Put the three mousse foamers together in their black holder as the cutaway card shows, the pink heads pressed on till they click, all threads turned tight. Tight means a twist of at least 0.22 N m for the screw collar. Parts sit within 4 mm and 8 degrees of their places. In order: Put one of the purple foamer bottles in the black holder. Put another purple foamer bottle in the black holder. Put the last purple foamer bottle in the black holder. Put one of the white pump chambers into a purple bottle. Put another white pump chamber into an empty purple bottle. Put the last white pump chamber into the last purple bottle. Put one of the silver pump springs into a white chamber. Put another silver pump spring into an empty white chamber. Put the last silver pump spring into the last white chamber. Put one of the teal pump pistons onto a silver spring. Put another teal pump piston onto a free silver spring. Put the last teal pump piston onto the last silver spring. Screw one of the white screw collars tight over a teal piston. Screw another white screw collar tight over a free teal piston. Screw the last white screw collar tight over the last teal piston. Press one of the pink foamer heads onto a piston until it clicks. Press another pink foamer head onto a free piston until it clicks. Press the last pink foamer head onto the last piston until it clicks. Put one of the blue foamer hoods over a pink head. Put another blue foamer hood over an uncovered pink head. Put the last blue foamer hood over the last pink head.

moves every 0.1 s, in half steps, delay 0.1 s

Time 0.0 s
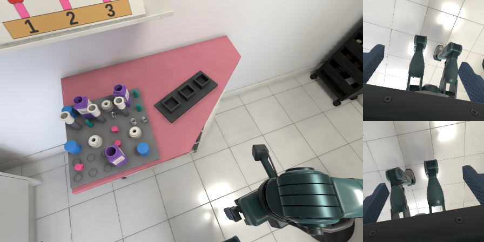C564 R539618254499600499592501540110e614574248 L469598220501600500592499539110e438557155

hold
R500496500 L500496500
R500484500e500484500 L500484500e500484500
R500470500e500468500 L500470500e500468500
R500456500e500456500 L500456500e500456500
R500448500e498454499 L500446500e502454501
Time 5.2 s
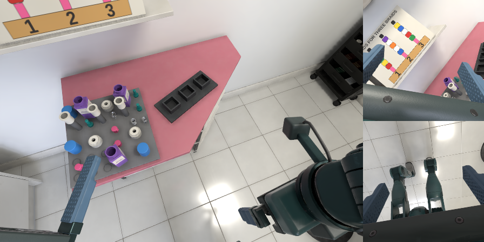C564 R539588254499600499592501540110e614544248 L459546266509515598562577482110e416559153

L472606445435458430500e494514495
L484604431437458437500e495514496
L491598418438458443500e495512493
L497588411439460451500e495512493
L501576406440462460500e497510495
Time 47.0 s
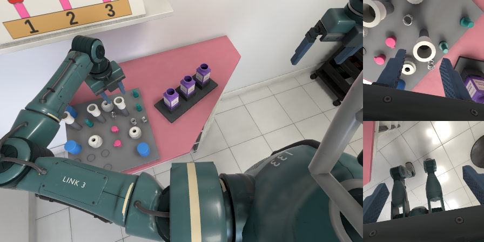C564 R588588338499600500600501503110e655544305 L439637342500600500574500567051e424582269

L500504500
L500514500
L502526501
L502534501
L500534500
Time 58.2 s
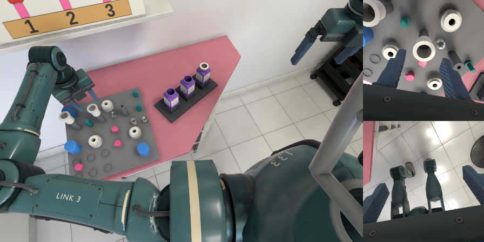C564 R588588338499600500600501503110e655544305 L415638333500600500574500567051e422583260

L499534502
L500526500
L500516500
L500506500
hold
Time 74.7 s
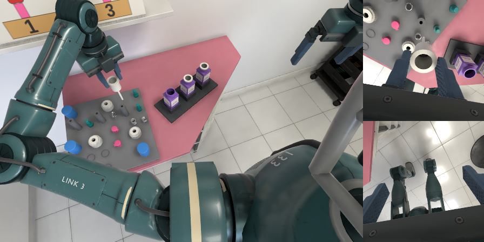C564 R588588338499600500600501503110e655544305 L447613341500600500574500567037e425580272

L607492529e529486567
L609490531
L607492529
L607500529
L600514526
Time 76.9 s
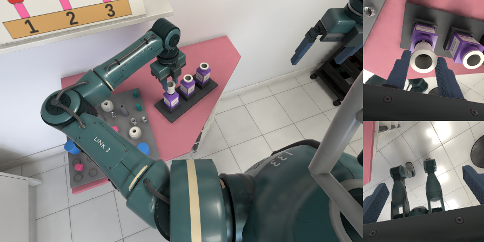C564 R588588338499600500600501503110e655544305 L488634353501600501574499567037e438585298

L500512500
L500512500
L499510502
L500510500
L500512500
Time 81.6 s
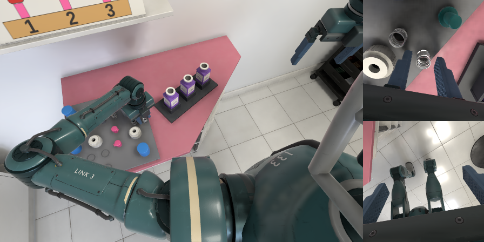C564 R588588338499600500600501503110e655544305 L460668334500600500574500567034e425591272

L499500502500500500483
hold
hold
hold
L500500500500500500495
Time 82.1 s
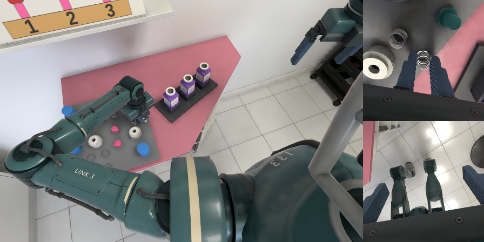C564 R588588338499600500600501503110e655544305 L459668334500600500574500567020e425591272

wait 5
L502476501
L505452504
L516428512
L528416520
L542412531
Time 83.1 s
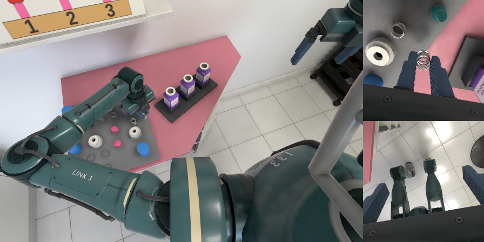C564 R588588338499600500600501503110e655544305 L462657336500600501574499567020e425590272

L550418540
L559426547
L564432551
L570444556e543480581
L575456560
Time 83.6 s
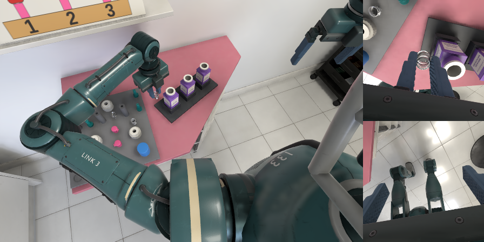C564 R588588338499600500600501503110e655544305 L476637348500600500574500567020e430587286

L578468562
L580480564
L581488565
L583494566502500501500
L583498566
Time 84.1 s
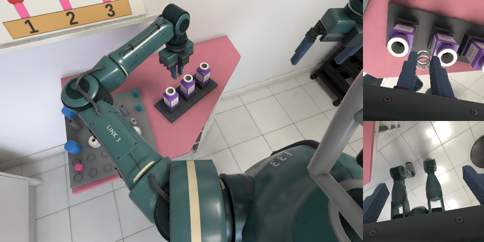C564 R588588338499600500600501503110e655544305 L496631364500600499574500567020e446584307

L583500566
L583502566
L580502564e596492546
L567512554e585494532
L550520543
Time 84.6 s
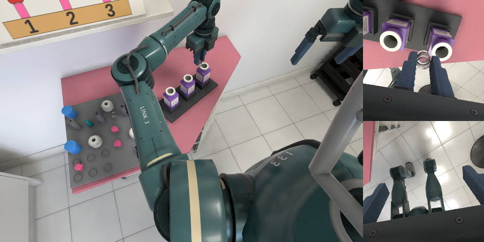C564 R588588338499600500600501503110e655544305 L518631381500600499574500567020e470583322

L527522524
L510512510
L500508500
hold
hold
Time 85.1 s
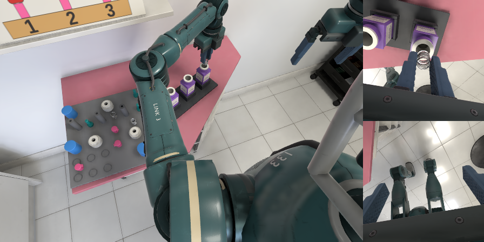C564 R588588338499600500600501503110e655544305 L523635385500600500574500567020e480584325

hold
L499502502502500501500
L499506502504500501500
L498510499
L498512499
L499512502
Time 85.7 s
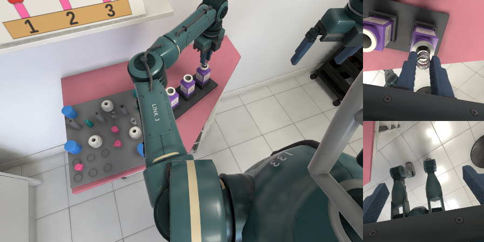C564 R588588338499600500600501503110e655544305 L522636385500600502574499567020e479584325

L500512500
L500512500
L500512500
L500512500
L500514500
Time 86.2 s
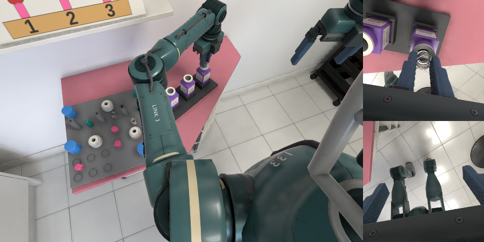C564 R588588338499600500600501503110e655544305 L522639385500600502574499567020e479586325

L500512500
L500512500
L500508500
hold
hold
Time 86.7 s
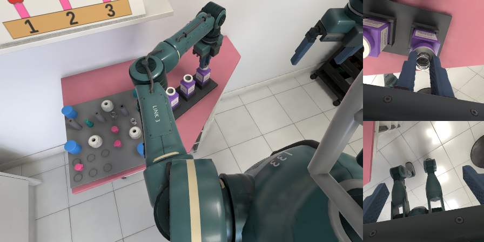C564 R588588338499600500600501503110e655544305 L522642385500600502574499567020e479587325

L500500500500500500511
hold
hold
hold
L497498498
L478488485
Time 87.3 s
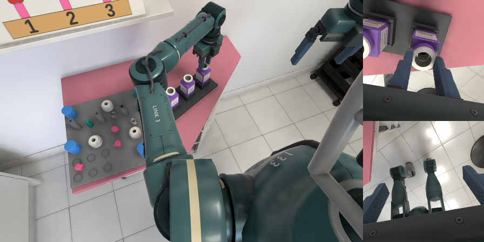C564 R588588338499600500600501503110e655544305 L522642385500600502574499567031e478587324

L455476469500500500503
L431480452
L417490441498500499500e404494457
L412500437e403498445
L412500437e408498439
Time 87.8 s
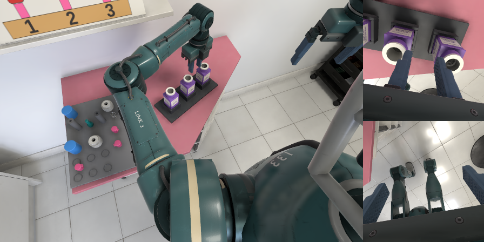C564 R588588338499600500600501503110e655544305 L509638376500600502574499567034e462586318

L410502436
L407502436497500500500
L409502438
L410506436
L410510436497500500500
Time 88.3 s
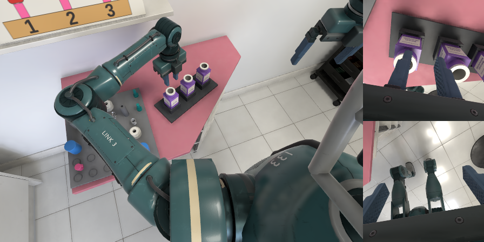C564 R588588338499600500600501503110e655544305 L486639360500600502574499567034e440587301

L409514438
L411522439
L415530440498500499500
L417538441
L420544444
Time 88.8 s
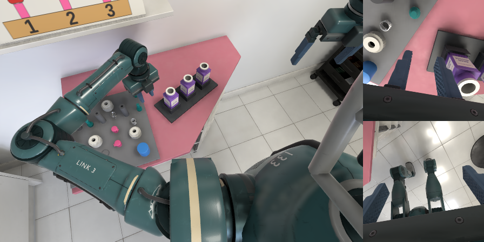C564 R588588338499600500600501503110e655544305 L463643343500600501574499567034e427587278

L433548452
L452548464
L474534482
L489518494
hold
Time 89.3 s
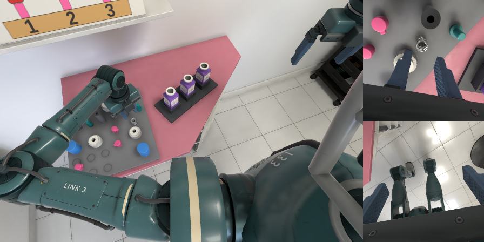C564 R588588338499600500600501503110e655544305 L448654332500600500574500567034e423587264

L502502501
hold
hold
L500522500
L498544499
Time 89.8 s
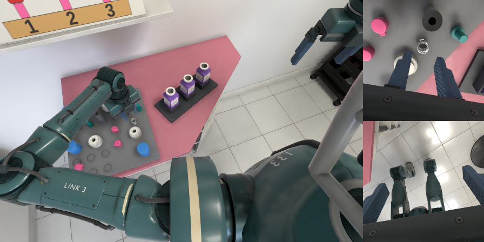C564 R588588338499600500600501503110e655544305 L448655332500600500574500567034e423588264

L498558499
L498554499e503504515
L498538499
L499518502
hold
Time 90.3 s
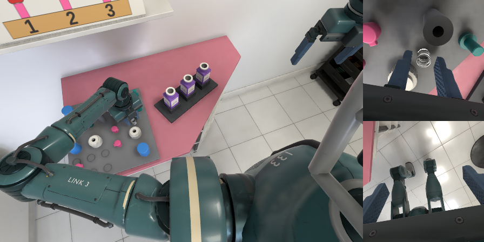C564 R588588338499600500600501503110e655544305 L448667332500600500574500567034e423589266

hold
hold
L501500498500500500483
hold
L500500500
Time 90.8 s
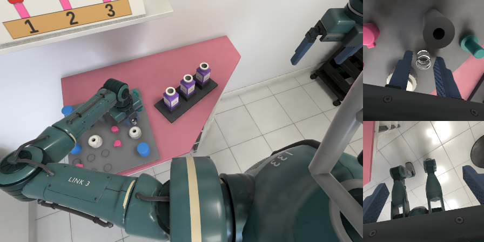C564 R588588338499600500600501503110e655544305 L448668332500600500574500567028e423589266

hold
L500500500500500500495
L500500500
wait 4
L502474501
L505446504
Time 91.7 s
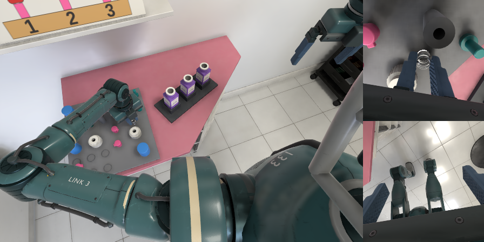C564 R588588338499600500600501503110e655544305 L448667332500600500574500567020e423589266

L518418512
L535410520
L557418535
L575434547
L586446556
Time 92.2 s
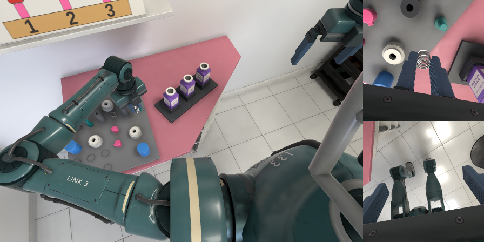C564 R588588338499600500600501503110e655544305 L457647338500600501574500567020e424587269

L590452557
L590454557
L590456557e548484587
L590460557
L592466558
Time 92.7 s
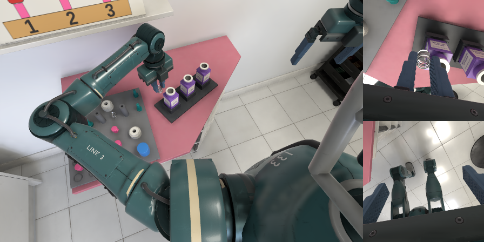C564 R588588338499600500600501503110e655544305 L480635353500600500574500567020e434586292

L593476559
L592486558
L581504549502500501500
L563518540
L534520522
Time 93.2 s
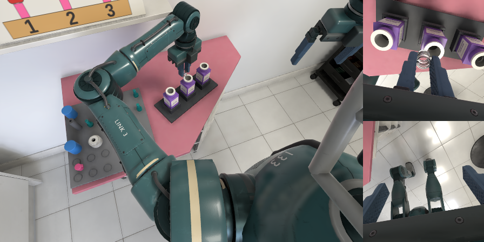C564 R588588338499600500600501503110e655544305 L502632367500600500574500567020e452584311

L511514509
hold
hold
hold
L498502499
L498506499
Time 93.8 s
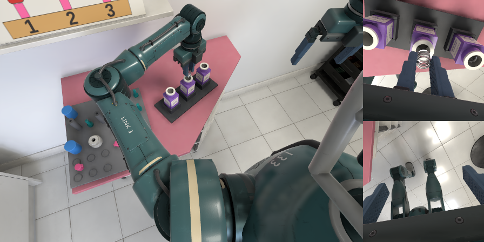C564 R588588338499600500600501503110e655544305 L505635369500600500574500567020e456585314

L497510500501500498500
L499510502
L499510502
L500510500
L500510500
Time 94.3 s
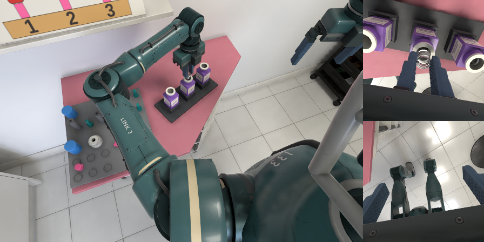C564 R588588338499600500600501503110e655544305 L505637369501600501574499567020e455586314

L500510500
L500510500
L501510498
L501510498e498498499
L500510500e498496499
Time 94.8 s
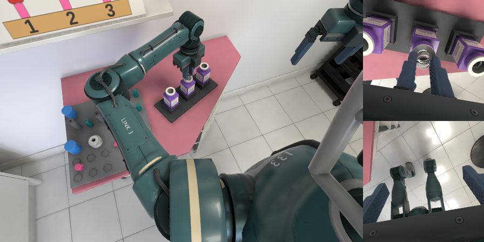C564 R588588338499600500600501503110e655544305 L505639369501600501574499567020e455588314

L499508502
L500510500
L500510500
L500506500
L500502500
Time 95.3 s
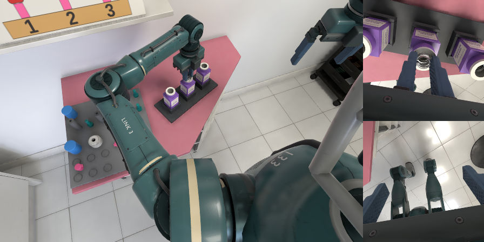C564 R588588338499600500600501503110e655544305 L505642369501600501574499567020e455588313

hold
hold
L500500500500500500511
hold
hold
hold
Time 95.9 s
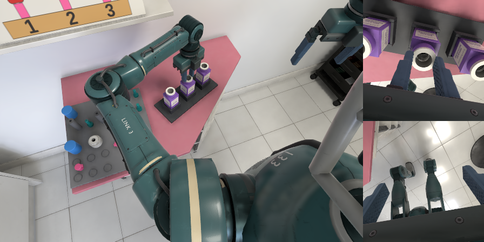C564 R588588338499600500600501503110e655544305 L505642369501600501574499567031e455588313

L488494496
L464480487500496500500
L435476476500490500503
L410486469500486500500
L396500463498486499500
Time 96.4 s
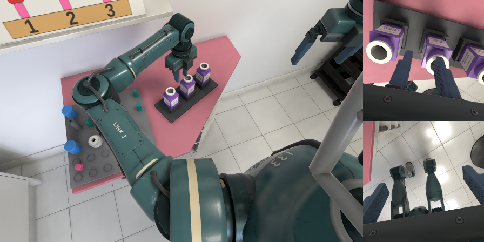C564 R588588338499600500600501503110e655544305 L495639365500600501571499570034e449587310

L392508462498486499500
L392514462500484500500e444498432
L395518462499484502500e449496429
L395520462499486502500
L395522462500486500500
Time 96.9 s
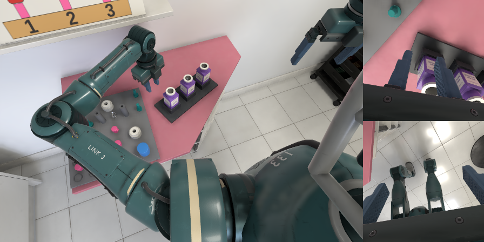C564 R588588338499600500600501503110e655544305 L465642354500600501560499580034e431587288

L395524462500484500500
L395524462499484502500
L395524462497484500500
L395524462500486500500
L402528465500486500500
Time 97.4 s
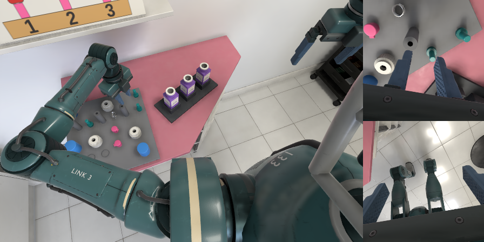C564 R588588338499600500600501503110e655544305 L440647345500600500549500587034e425587275

L421534470499488502500
L448532482499492502500
L476522491
L494512498
hold
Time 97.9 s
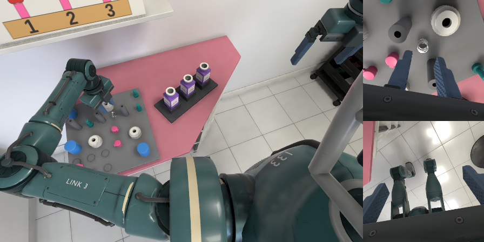C564 R588588338499600500600501503110e655544305 L426654340500600500543500590034e423588267

hold
hold
L500522500
L498546499
L497558498
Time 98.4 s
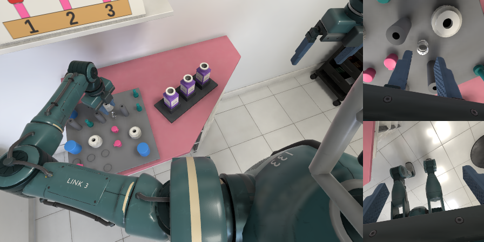C564 R588588338499600500600501503110e655544305 L426658340500600500543500590034e423588267

L498554499
L500538500e502502507
L500520500
hold
hold
